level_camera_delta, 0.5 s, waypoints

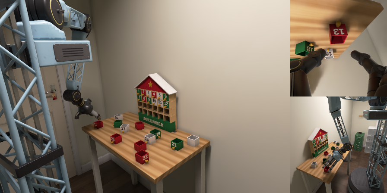R -418 454 1274, 24 75 61, -81 -19 56, 60, tips 0 -43 176, 30 125 157, 0 41 178, -30 123 159. Camera 562, -2 25 97, 100 7 0

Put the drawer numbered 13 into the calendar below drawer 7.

R487503504500499501501t500500500i500500500m500501500r500503497
